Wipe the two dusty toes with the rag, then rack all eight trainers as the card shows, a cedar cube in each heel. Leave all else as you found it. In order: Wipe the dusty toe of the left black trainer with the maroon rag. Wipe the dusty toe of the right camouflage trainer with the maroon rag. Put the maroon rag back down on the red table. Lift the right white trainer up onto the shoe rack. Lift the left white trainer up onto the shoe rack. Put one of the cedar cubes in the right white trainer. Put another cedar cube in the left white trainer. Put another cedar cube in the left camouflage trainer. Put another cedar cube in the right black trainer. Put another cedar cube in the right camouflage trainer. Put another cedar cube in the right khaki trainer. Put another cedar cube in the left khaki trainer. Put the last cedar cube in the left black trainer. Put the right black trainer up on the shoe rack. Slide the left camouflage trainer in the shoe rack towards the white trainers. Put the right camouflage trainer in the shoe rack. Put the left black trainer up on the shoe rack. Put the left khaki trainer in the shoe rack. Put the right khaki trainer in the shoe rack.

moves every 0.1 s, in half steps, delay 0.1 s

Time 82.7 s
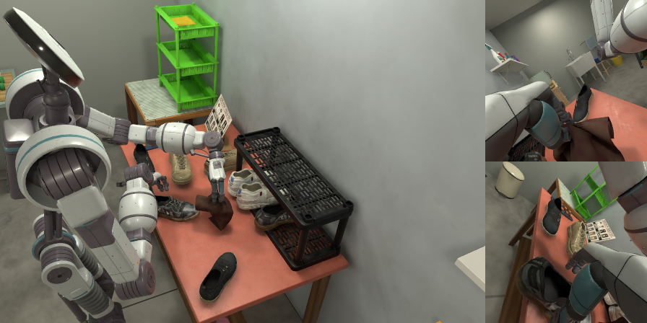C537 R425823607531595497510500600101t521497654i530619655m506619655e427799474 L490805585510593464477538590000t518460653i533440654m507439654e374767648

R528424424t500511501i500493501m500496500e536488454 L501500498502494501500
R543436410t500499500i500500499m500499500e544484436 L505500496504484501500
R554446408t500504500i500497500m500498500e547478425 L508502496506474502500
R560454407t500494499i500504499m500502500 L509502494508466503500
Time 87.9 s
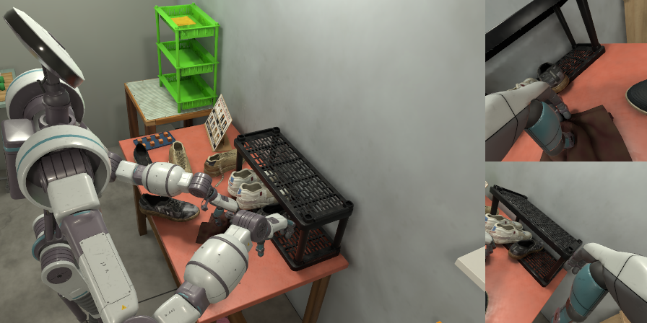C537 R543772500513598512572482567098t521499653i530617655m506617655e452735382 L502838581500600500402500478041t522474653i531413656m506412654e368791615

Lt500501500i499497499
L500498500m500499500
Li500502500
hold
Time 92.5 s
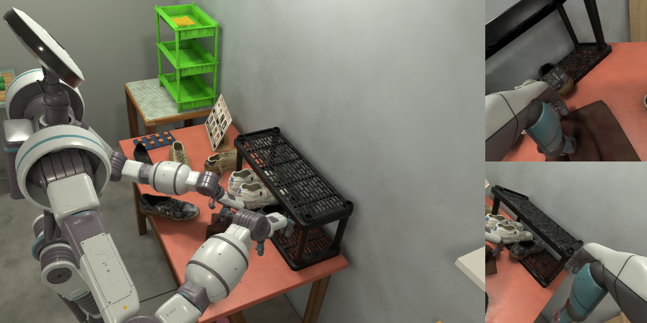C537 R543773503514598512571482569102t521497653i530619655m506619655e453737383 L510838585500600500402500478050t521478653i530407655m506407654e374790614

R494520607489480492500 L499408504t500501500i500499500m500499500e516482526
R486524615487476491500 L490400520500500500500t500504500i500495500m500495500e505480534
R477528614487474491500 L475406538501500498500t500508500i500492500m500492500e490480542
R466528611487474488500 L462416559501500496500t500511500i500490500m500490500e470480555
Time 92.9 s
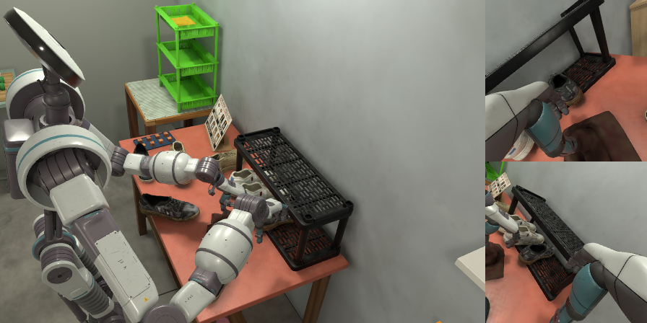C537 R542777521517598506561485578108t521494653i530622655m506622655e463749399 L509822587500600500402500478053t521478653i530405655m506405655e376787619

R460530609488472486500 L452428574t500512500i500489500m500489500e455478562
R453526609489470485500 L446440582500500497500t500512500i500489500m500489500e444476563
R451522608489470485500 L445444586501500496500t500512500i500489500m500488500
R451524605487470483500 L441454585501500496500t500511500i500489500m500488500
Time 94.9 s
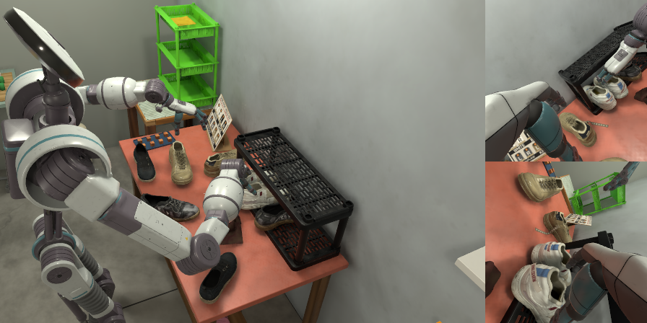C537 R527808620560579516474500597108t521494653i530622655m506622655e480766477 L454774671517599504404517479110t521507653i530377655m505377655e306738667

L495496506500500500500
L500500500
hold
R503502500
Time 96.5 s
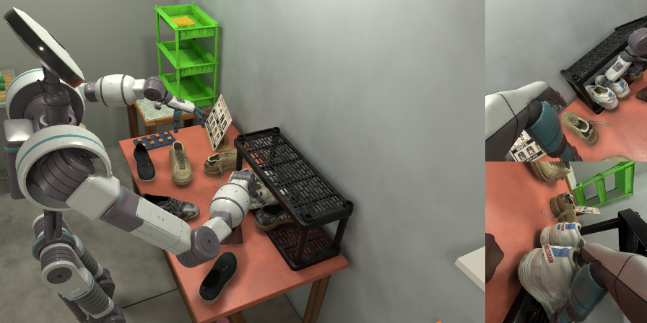C537 R539826623560579515475500597095t522500653i530614655m506617654e479767485 L453773673517599504404517479110t521507653i530377655m505377655e304736668

Rt500504500i500501500
Rt500504500i500501500
Rt500504500i500502500
Rt500504500
Rt500504500
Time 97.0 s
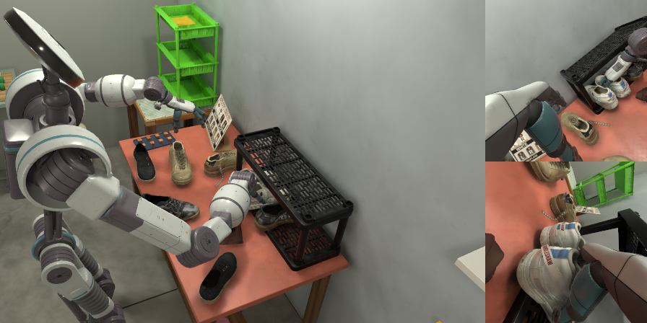C537 R540826623560579515475500597089t522507653i530614655m506619655e479767485 L453773673517599504404517479110t521507653i530377655m505377655e304736668

Rt500504500
hold
Ri500497500m500499500
Rt500514500i500489501m500494500
Rt501528498i500480501m500490500
Rt502538494i500475499m500487499
hold
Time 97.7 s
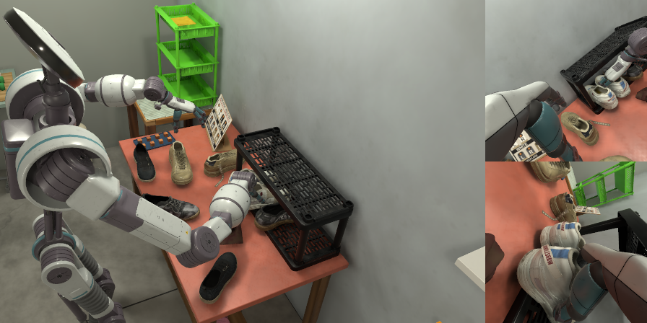C537 R540826623560579515475500597081t521511654i530611655m506615655e479767485 L453773673517599504404517479110t521507653i530377655m505377655e304736668

Rt502537493i499473498m500488499
Ri499473497m500487499
R500500500t503536492i499470496m500485498
R498498499t503535492m500486498
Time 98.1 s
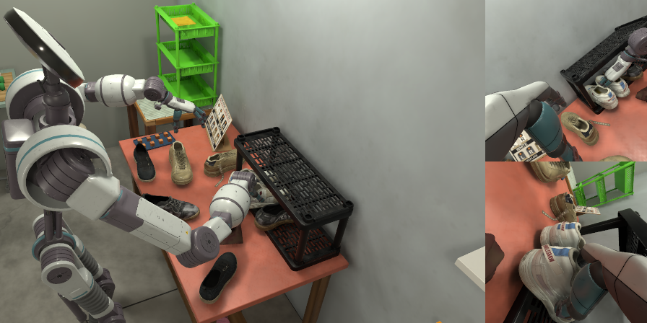C537 R540826623560579515475500597070t522518653i530607655m506611654e478767485 L453773673517599504404517479110t521507653i530377655m505377655e304736668

R488484496
R473468490
R450456474500496500500
R432454454500492500500t502536490i500472495m500486498
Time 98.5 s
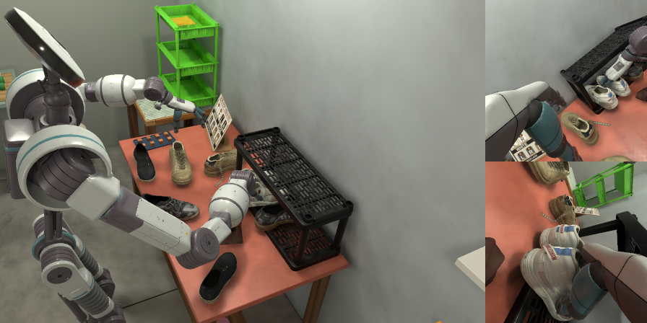C537 R537824622560579515475500597060t522523653i529602654m506605654e478767483 L453773673517599504404517479110t521507653i530377655m505377655e304736668

R422454437500488500500
R422450431500486500500t502535490i500472495m500487498
R424448430502486501500
R425446433502486501500
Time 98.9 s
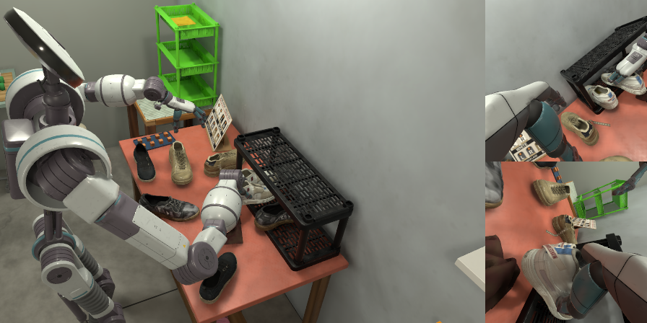C537 R524815613559579519469500595054t523525652i530598654m506601654e478768467 L453773673517599504404517479110t521507653i530377655m505377655e304736668

R425440433500486503500
R426436434499488502500
R430430440499492502500
R431426445
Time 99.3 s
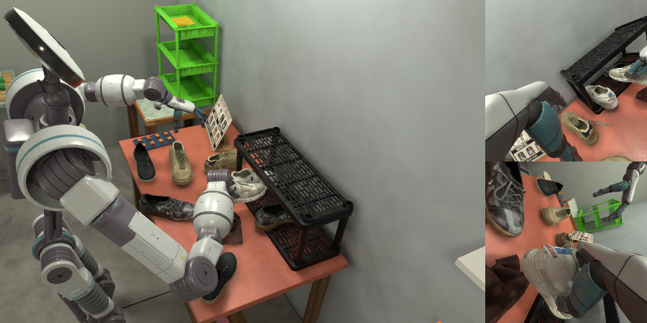C537 R507802598556579526459499591050t523527652i530596654m506600654e479765450 L453773673517599504404517479110t521507653i530377655m505377655e304736668

R435418450
R441412455500500500500
R455402467
R470394481t501533491
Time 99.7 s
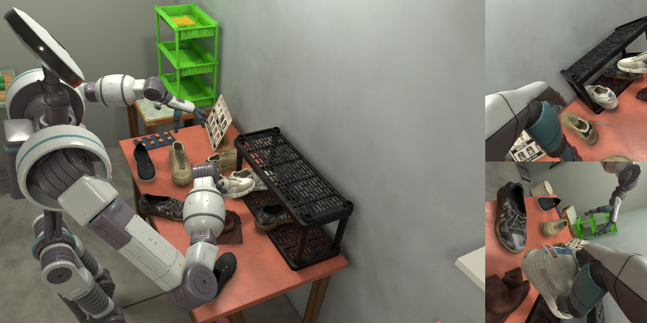C537 R494786588556579527458499591050t523527652i530596654m506599654e479761440 L453773673517599504404517479110t521507653i530377655m505377655e304736668

R496388502
R520392520
R549404538
R566420548
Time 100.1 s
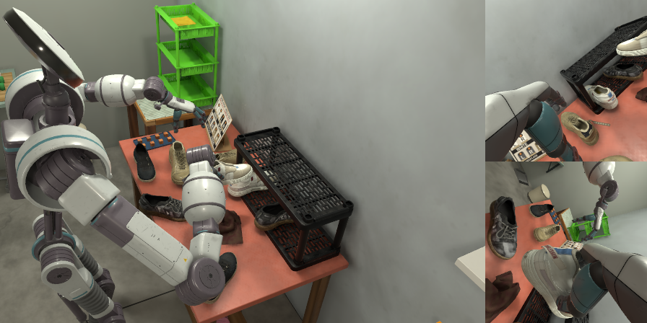C537 R492764587556579527458499591050t522528653i530596654m506600654e486754443 L453773672517599504404517479110t521507653i530377655m505377655e304736668

R580438553
R589450554
R595462554
R597472553
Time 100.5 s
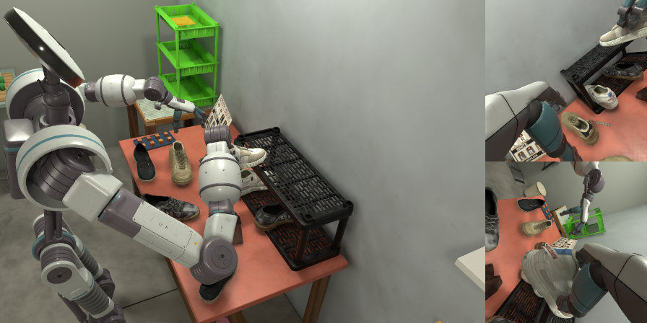C537 R507751597555579526458499591050t522528653i530596654m506600654e494746455 L453773673517599504404517479110t521507653i530377655m505377655e305736668

R597482553
R601492551
R596500548
R590508540
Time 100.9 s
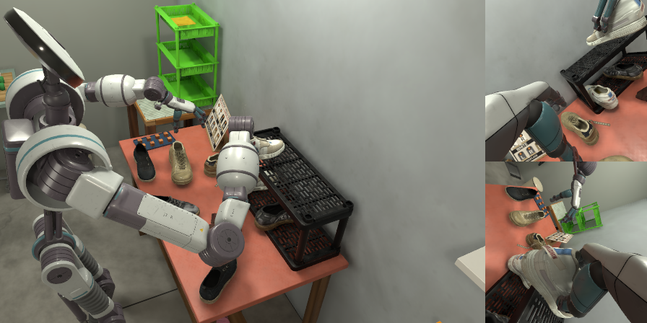C537 R527747608555579526458499591050t522528653i530596654m506600654e498740467 L453773673517599504404517479110t521507653i530377655m505377655e305736668

R568516529
R546520518
R521514508
R506504502
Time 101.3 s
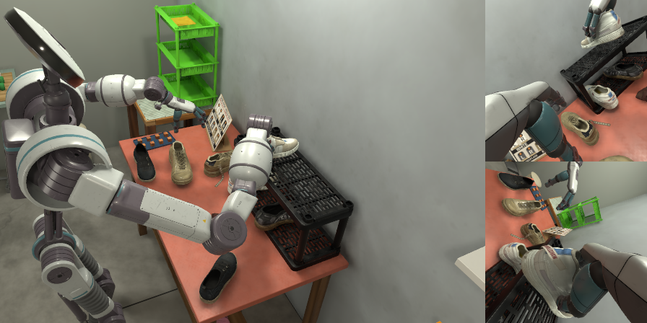C537 R542750615555579526458499591050t522528653i530596654m506600654e499738474 L453773673517599504404517479110t521507653i530377655m505377655e305736668

hold
hold
hold
hold
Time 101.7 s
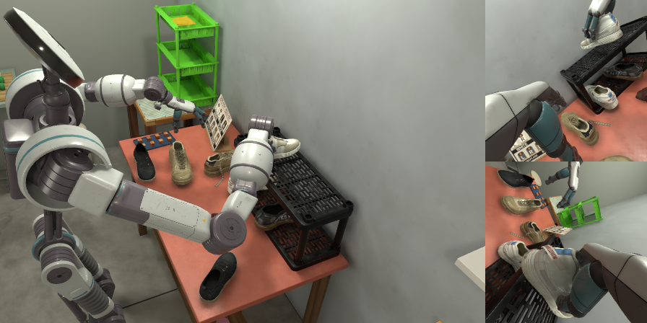C537 R543751615555579527458499591050t522528653i530596654m506600654e499738475 L453773673517599504404517479110t521507653i530377655m505377655e304736668

R508518506501500496500
R516534512502502494500
R519546514502502494500
R519538511
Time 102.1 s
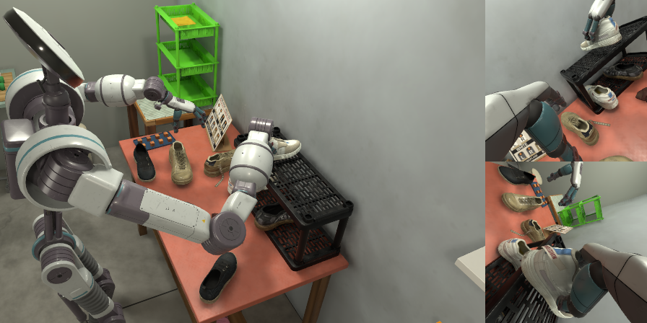C537 R544753616557578527458499591050t522528653i530596654m506600654e498739475 L453773673517599504404517479110t521507653i530377655m505377655e304736668

R514530508
R509528504t501524494i500482497m501493499
R503522502t500508499i500494500m500498500
R500516500t500499500i500501500m500501500
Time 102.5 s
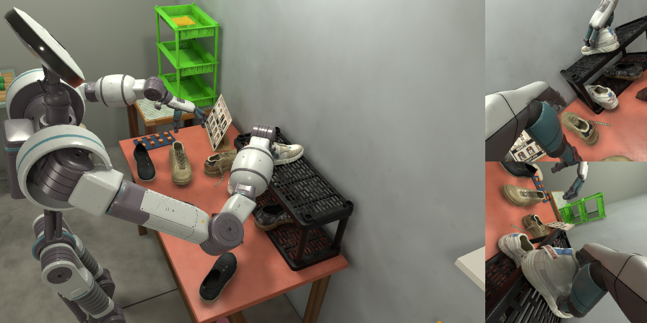C537 R548761618558577527459500591050t522528653i530596654m506600654e497742477 L453773673517599504404517479110t521507653i530377655m505377655e304736668

R498508499
Ri500501500m500501500
Rt500501500
Rt500499500i500502500m500502500
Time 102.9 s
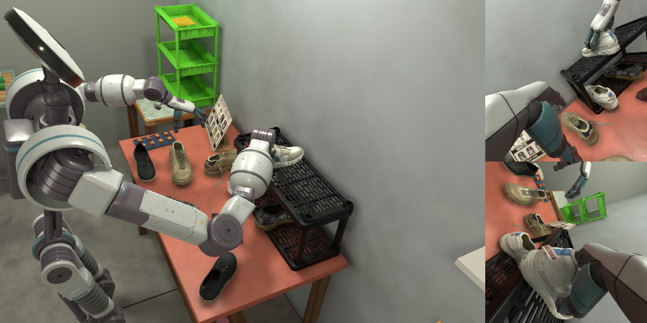C537 R549764618558577527459500591056t522524653i530599654m506602654e497743477 L453773673517599504404517479110t521507653i530377655m505377655e304736668

Rt500493500i499505500m500506500
Rt499485500i499510500m499511500
Rt499481500i499513500m500513500
Ri500511500m500511500
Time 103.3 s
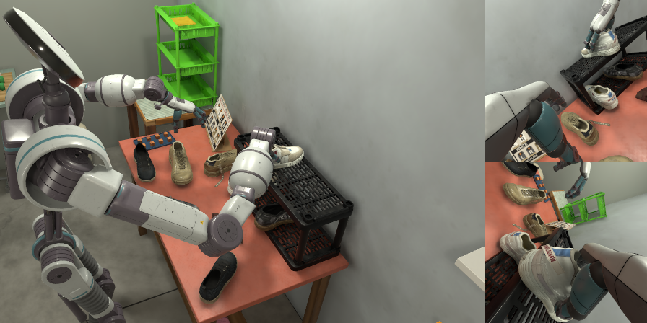C537 R549764618558577527459500591074t521514653i530607655m506610655e497743477 L453773673517599504404517479110t521507653i530377655m505377655e304736668

Rt500489500i500510500m500510500
Rt500491500i500509500m500509500
Rt500490500i500510500m500510500
Rt500490500i500507500m500508500
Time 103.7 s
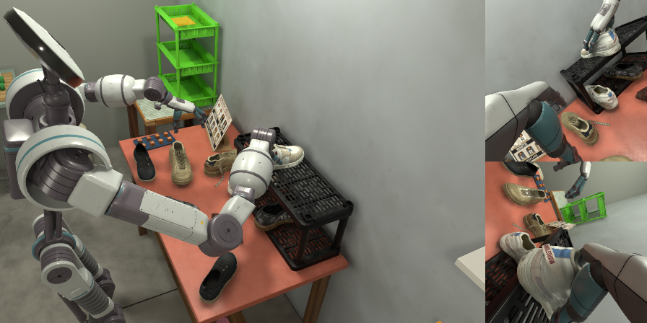C537 R548764618558577527459500591103t521499653i530621655m506623655e497743477 L453773673517599504404517479110t521507653i530377655m505377655e304736668

Rt500491499i500507499
hold
R497496500 L502500497500502500500t500503500i500498500m500497500
R486482495i500499500 L517506483503508502500t500505499i500495499m500495500
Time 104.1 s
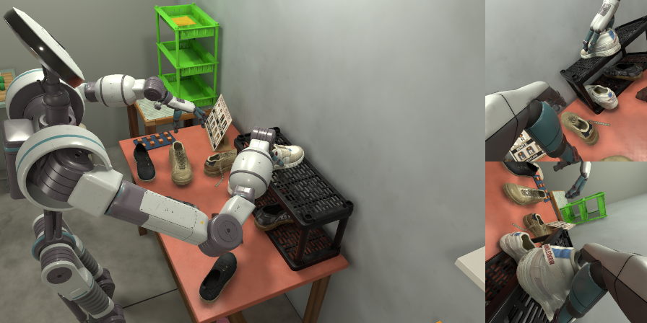C537 R548764618558577527459500591119t521488652i530629654m506630655e497743477 L453773673517599504404517479110t521507653i530377655m505377655e304736668

R472462487 L537514465508516503500
R455440477 L555520451512524504500
R445424470500502500500 L564524445515530506500
R448416455499504504500m500499500 L566526446515534506500
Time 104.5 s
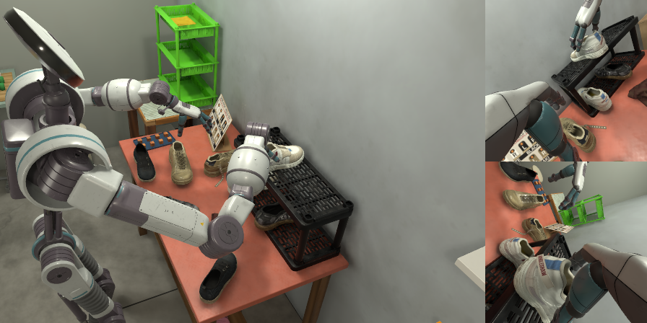C537 R541755615559576527459500591119t521488652i530628654m506630655e497742474 L461776665515599508402516492119t521512652i530372654m505372655e312741668

R461418437499508509500 L564528450516534505500
R487430416498510513500 L563528454518534503500
R510446401498512513500m500499500 L562526456518534503500
R530464391497512515500 L560526457516534502500
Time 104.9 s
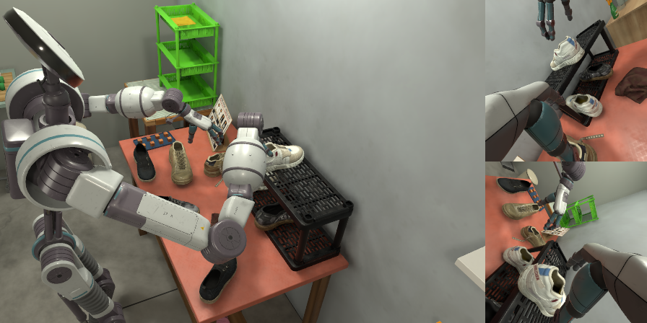C537 R535740601556580523464498593119t521488652i530628654m506629655e499737465 L474782656515598516402512518119t521512652i530372654m505372655e328748667

R538480387498514516500 L559526459517534500500
R542492387499514519500 L557528462518534498500
R544502388499516519500 L557526462517536497500
R547508391498516516500e483482414 L559528463515536496500
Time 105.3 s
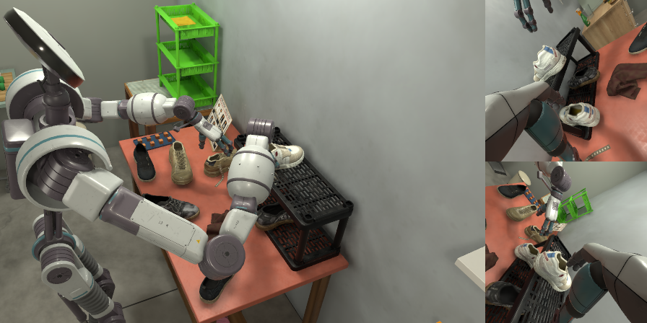C537 R542737578548586517474495596119t521488652i530628654m506628655e499734448 L486787648520595524410508543119t521512652i530372654m505372655e341752665

R549516392498516516500e479482416 L559530466516534495500
R550522393500516517500 L559532466517534493500
R549528395502516518500 L559536469517534493500
R548532396502516518500 L563540474516534492500
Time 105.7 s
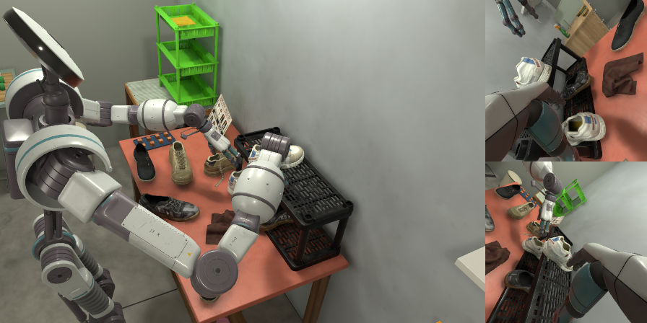C537 R551740556540591512485493599119t521488652i530628654m506628655e494731431 L499793641530591529424505564119t521512652i530372654m505372655e352754663

R548536396503516517500 L566544481514534491500
R548540396503516517500 L564548490514532491500
R547542398503516517500 L558552498511530491500
R547544401503516517500 L545548503507524493500
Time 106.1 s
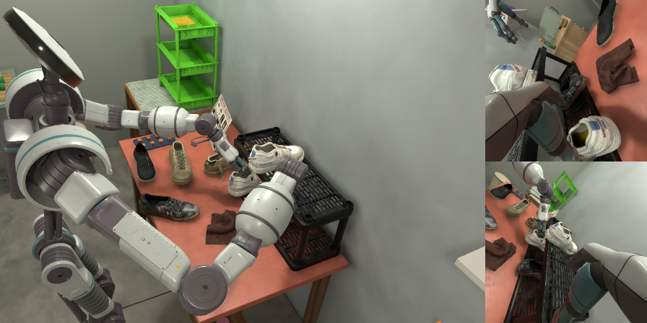C537 R559747537531594511496490599119t521488652i530628654m506628655e488730416 L511801637541586530439502579119t521512652i530372654m505372655e364756660

R545546400504516515500 L533536506506516495500
R545548400505516516500 L515520506
R544546398505516516500e474490457 L504506501501502498500
R544548398504516515500
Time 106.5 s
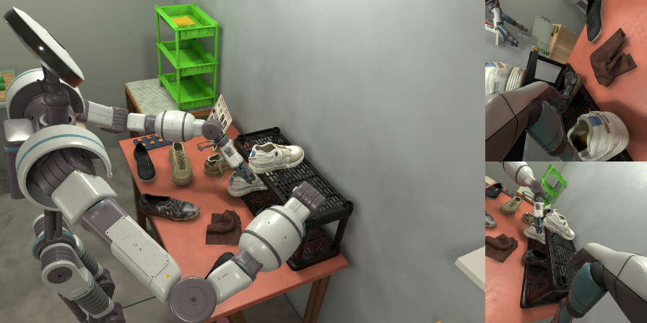C537 R569757514519597511510486599119t521488652i530628654m506628655e482729406 L518809638548583528449500586119t521512652i530372654m505372655e370758657

R544546398505514514500
R544544398506514512500
R543542396505514511500
R541536399505512511500
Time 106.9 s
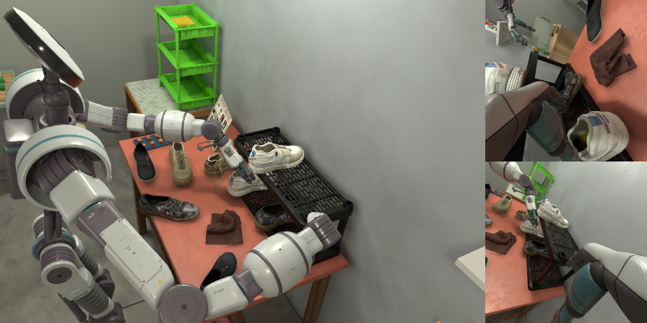C537 R578766493511598514521484596119t521488652i530628654m506628655e477728400 L518809638548583528449500586119t521512652i530372654m505372655e370758657

R535528407503510510500
R528518427503508507500
R520512448501506506500e499492494
R512504474
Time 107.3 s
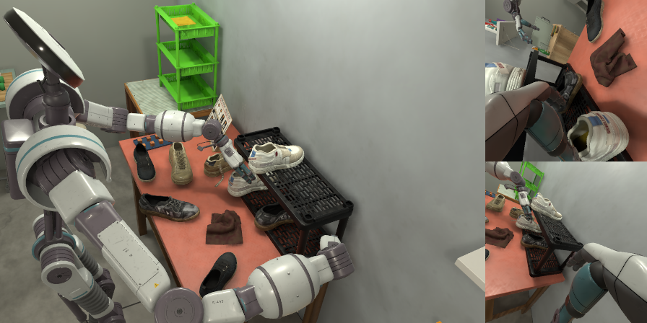C537 R584772476506598517528482594119t521488652i530628654m506628655e475728397 L518809638548583528449500586119t521512652i530372654m505372655e370758657

R504500491
hold
hold
L510520503
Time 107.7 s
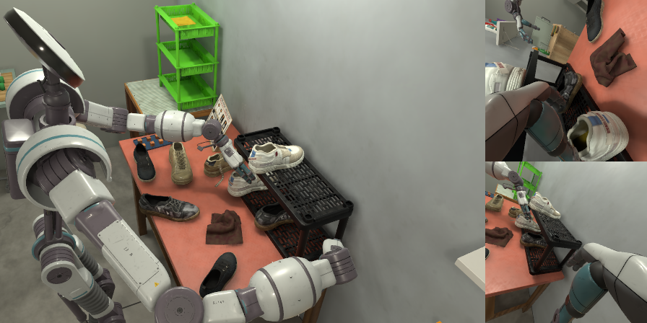C537 R585772474505598517529483594119t521488652i530628654m506628655e475727397 L518809638548583528449500586119t521512652i530372654m505372655e370758657

L521542505500502500500
L530560507
L535562510
L532556511
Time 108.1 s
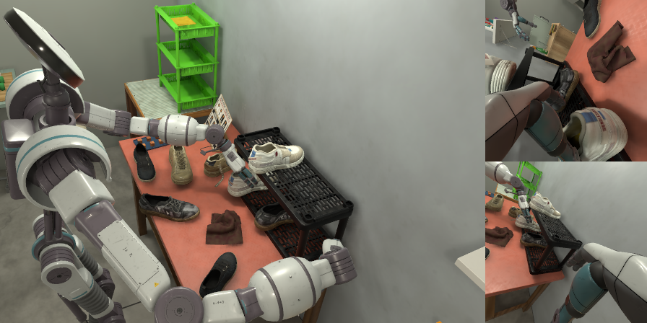C537 R585772474505598516529483594119t521488652i530628654m506628655e475727397 L523817639548583527450500587119t521512652i530372654m505372655e374760654

L526546512t500497501i500504501m500501500
L517536510t501499501i500507501m500504500
L515526506
L509516504i500505500m500505500
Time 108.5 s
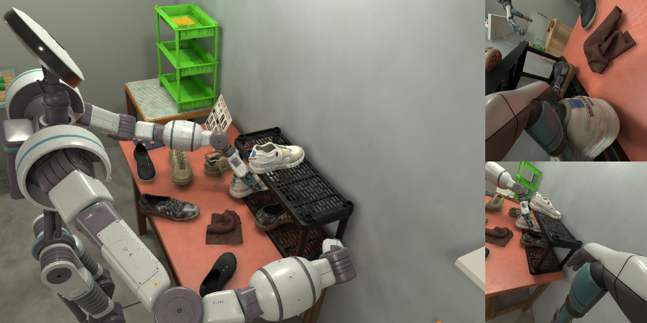C537 R585772474505598516529483594119t521488652i530628654m506628655e475727397 L527826642548583528450500587118t520514652i530377655m505375655e380762650

Li500504500m500505500
Li500504500m500505500
Li500504500m500505500
L500500500i500504500m500505500
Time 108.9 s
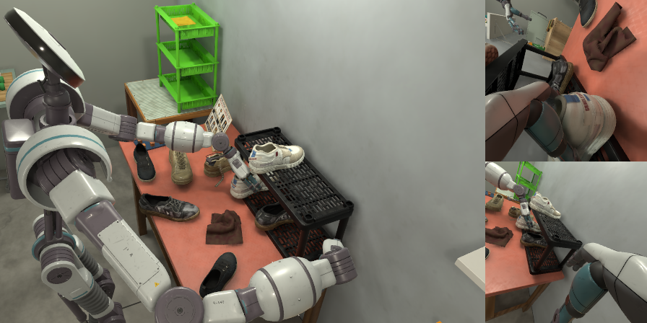C537 R585772474505598516529483594119t521488652i530628654m506628655e475727397 L528827642548583528450500587112t521514652i530383655m506380655e381763649

Li500503500m500505500
Li500504500m500505500
Li500504500m500505500
Lm500505500
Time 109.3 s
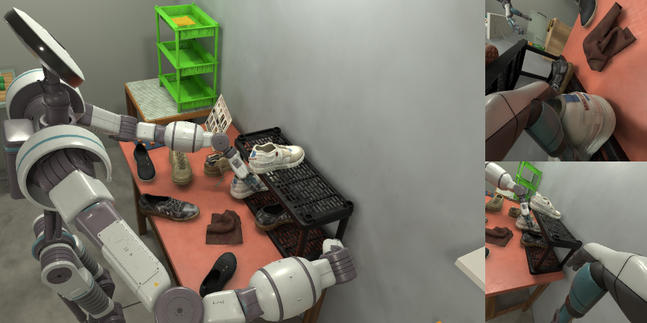C537 R585772474505598517529483594119t521488652i530628654m506628655e475727397 L528827642548583528450500587106t521513652i530387655m506386655e381763649

Li500504500m500505500
Li500504500m500505500
Li500504500m500505500
Li500504500m500505500
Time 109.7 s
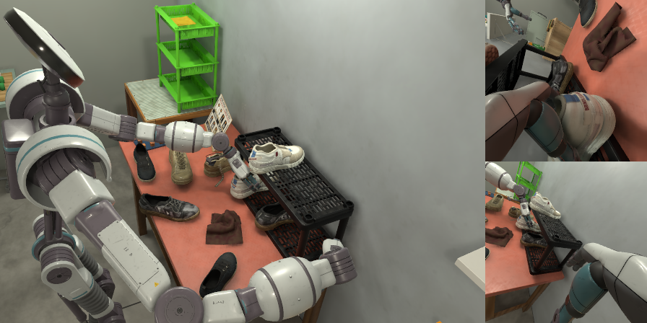C537 R585772474505598517529483594119t521488652i530628654m506628655e475727397 L528827642548583528450500587101t521513652i530391655m506392655e381763649

Li500504500m500505500
Li500504500m500505500
Li500504500m500505500
Li500504500m500505500
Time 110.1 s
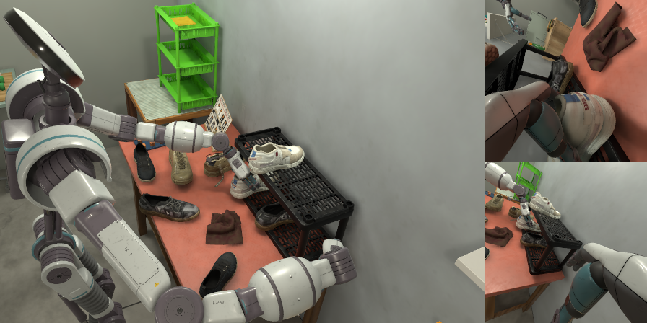C537 R585772474505598517529483594119t521488652i530628654m506628655e475727397 L528827642548583528450500587096t521513652i530396655m506398655e381763649

Li500505500m500505500
Li500505500m500505500
Li500505500m500505500
Li500505500m500501500
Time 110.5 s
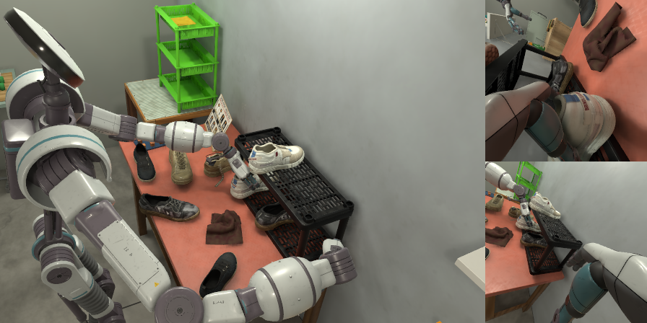C537 R585772474505598517529483594119t521488652i530628654m506628655e475727397 L528827642548583528450500587089t521513652i530402655m506404655e381763649

Lt500491502i500503499m500502499
Lt500476505i500511498m500506498
Lt501462505i500520496m500511497
Lt501460503i500524495m500513497
Li500526494m501515496
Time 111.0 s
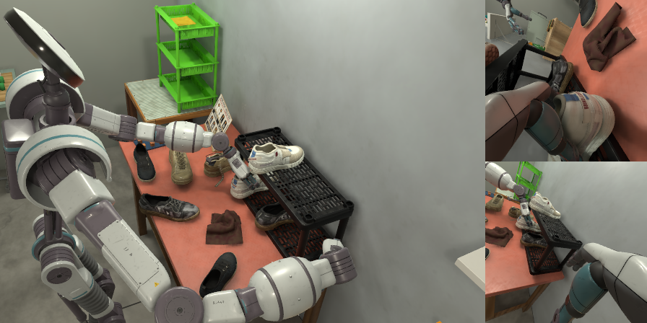C537 R585772474505598517529483594119t521488652i530628654m506628655e475727397 L528827642548583528450500587079t522504654i530404654m506405654e381763649

Lt500468501i500526494m501515496
hold
hold
Lt502469499i499522495m500512497
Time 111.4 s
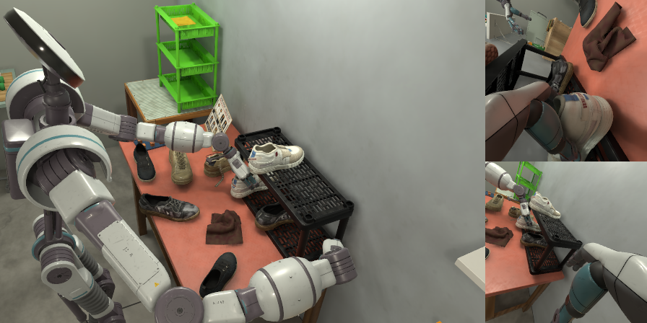C537 R585772474505598517529483594119t521488652i530628654m506628655e475727397 L528828642548583528450500587067t521497656i530410654m506410654e381763649

hold
hold
Lt503471498i499520495m500510497
hold
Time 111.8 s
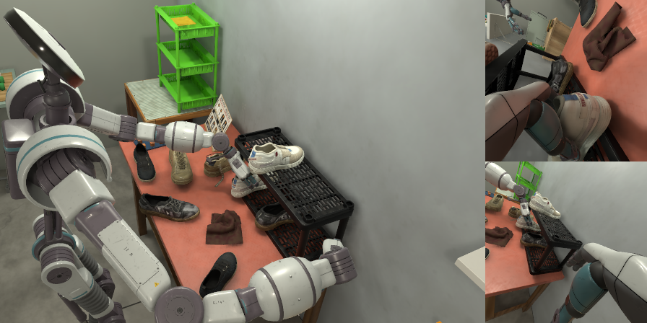C537 R585772474505598517529483594119t521488652i530628654m506628655e475727397 L528828642548583528450500587058t521493656i530414653m506415653e381763649

Lt502471498
Lt502471497i500519495m500508498
hold
Lt502471497i500520495m501508498
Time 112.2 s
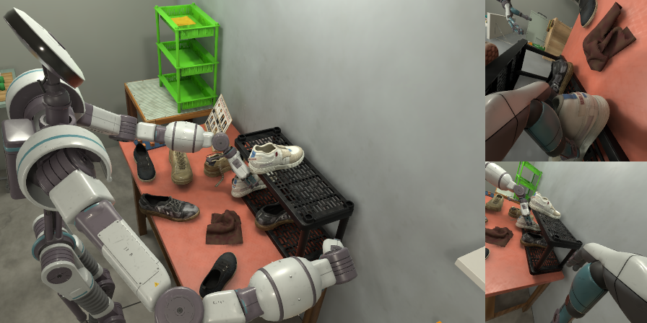C537 R585772474505598517529483594119t521488652i530628654m506628655e475727397 L528828642548583528450500587053t521491655i530416653m506417653e381763649

Lt502470496i499521494m501510497
Lt502469495i499522493m501511497
hold
Lt503462493i499528492m500517497
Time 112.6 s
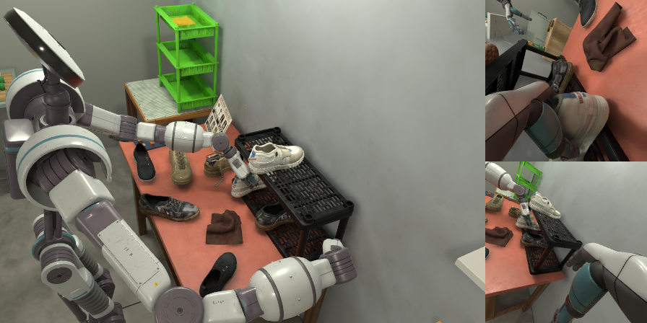C537 R585772474505598517529483594119t521488652i530628654m506628655e475727397 L528828642548583528450500587051t521490654i530418653m506419653e381763649

L497496498
L487484493
L473468486
L448456472501502498500
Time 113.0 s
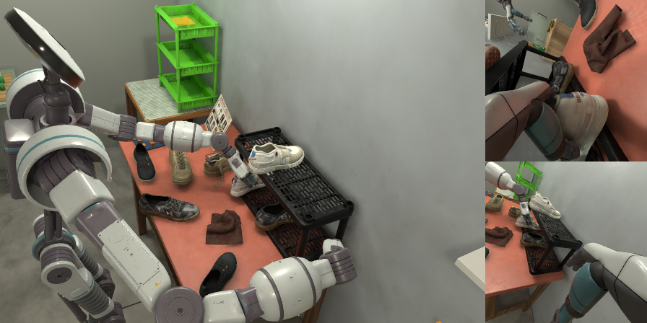C537 R585772474505598517529483594119t521488652i530628654m506628655e475727397 L527826641548583528450500587048t522491654i529422654m505424655e380763649

L428452460
L414450452500504500500
L412444451500504500500
L412442454502504501500
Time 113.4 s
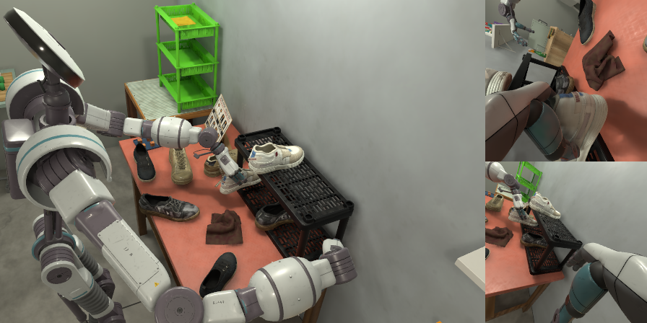C537 R585772474505598517529483594119t521488652i530628654m506628655e475727397 L512816633549583527451500587047t522491654i529422654m505424655e367762655

L412444454502506501500t502461493i500523492m501511495
L414438455500506500500
L416434456
L417430457500504500500
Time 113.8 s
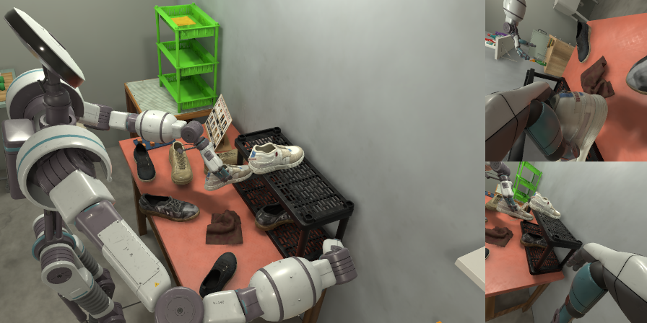C537 R585772474505598517529483594119t521488652i530628654m506628655e475727397 L494804624550583526454500589047t522490653i530421654m506423655e351758661

L420426460501506498500
L427418464500506500500
L435412470500506500500
L449402478500506500500
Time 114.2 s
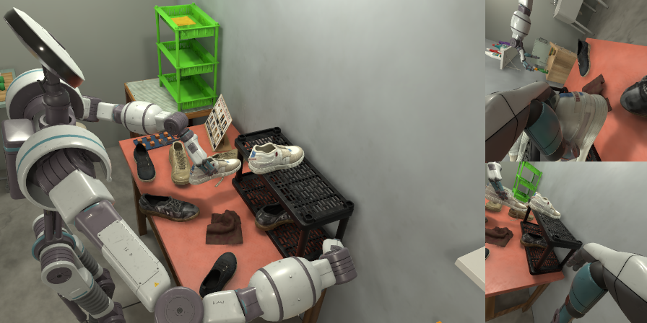C537 R585772474505598517529483594119t521488652i530628654m506628655e475727397 L478788616551582525457500590047t522490653i530421655m506423655e339751666

L465394487500506500500
L496392502500506500500
L526396519
L557408534500504500500
